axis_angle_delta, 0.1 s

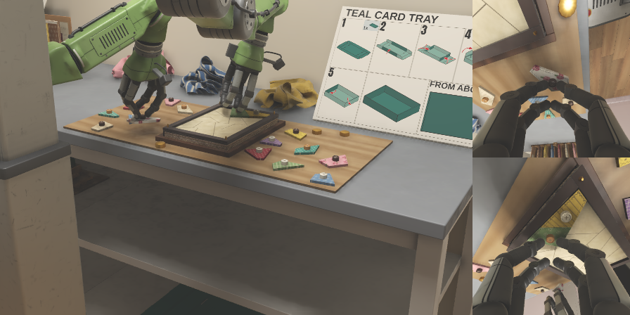R 578 19 61, -25 23 -94, -69 -72 1, 17, tips 18 -17 147, 18 16 147, -18 10 146, -18 -10 146. L 414 166 65, 11 32 -94, -95 31 0, 11, tips 18 15 146, 18 -12 147, -18 -8 146, -18 6 146. Base. Camera -604 -762 476, 78 51 -37, 55 -84 0

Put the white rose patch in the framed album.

right position: -0.3 -0.3 1.1; rotation: -0.01 0.01 -1.00 4.3; gripper: 2.3; thumb: 0.0 -0.3 0.0; index: 0.0 0.4 0.0; middle: 0.0 0.8 0.0; ring: 0.0 -0.8 0.0
left position: 2.9 -1.4 1.3; rotation: 0.04 -0.02 -1.00 11.8; gripper: 0.0; thumb: 0.0 -0.2 -0.1; index: 0.0 0.4 -0.2; middle: 0.0 0.2 -0.1; ring: 0.0 -0.2 -0.1
base: 0.0 0.0 0.0
